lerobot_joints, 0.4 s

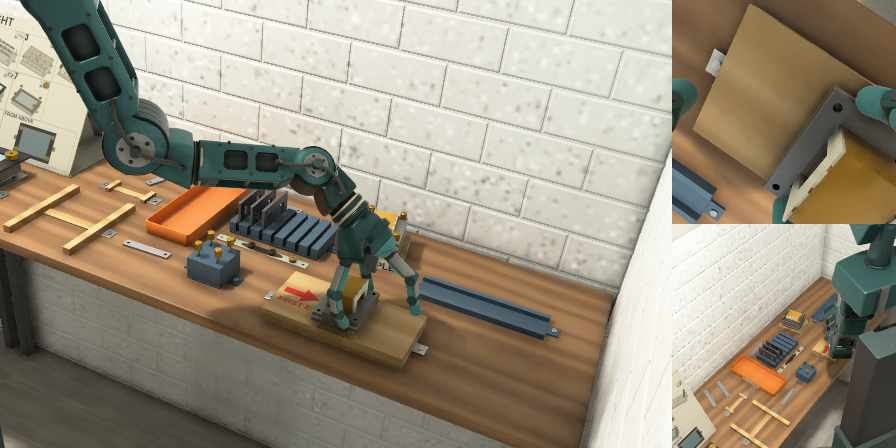R joints 25 14 70 -44 -44 -123, 484 -273 61, 13 -24 -96, -47 84 -27, 114, tips 0 -71 153, 53 31 153, -55 32 153. Torso joints 811. Base. Camera -199 -975 794, 55 66 -52, 80 -59 9
{"j1.pos": 25.0, "j2.pos": 14.2, "j3.pos": 70.4, "j4.pos": -44.1, "j5.pos": -43.9, "j6.pos": -123.3, "grip.pos": 77, "thumb_x.pos": 0.0, "thumb_y.pos": -70.7, "thumb_z.pos": 152.7, "index_x.pos": 53.2, "index_y.pos": 30.7, "index_z.pos": 153.1, "middle_x.pos": -54.7, "middle_y.pos": 31.6, "middle_z.pos": 153.1, "t1.pos": 811.1, "forward.pos": 0.0, "left.pos": 0.0, "turn_left.pos": 0.0}

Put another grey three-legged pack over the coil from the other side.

{"j1.pos": 25.0, "j2.pos": 14.3, "j3.pos": 70.5, "j4.pos": -44.0, "j5.pos": -44.0, "j6.pos": -123.5, "grip.pos": 88, "thumb_x.pos": 0.0, "thumb_y.pos": -70.8, "thumb_z.pos": 152.7, "index_x.pos": 65.2, "index_y.pos": 37.3, "index_z.pos": 151.3, "middle_x.pos": -66.7, "middle_y.pos": 38.1, "middle_z.pos": 151.3, "t1.pos": 811.2, "forward.pos": -0.1, "left.pos": 0.0, "turn_left.pos": 0.0}
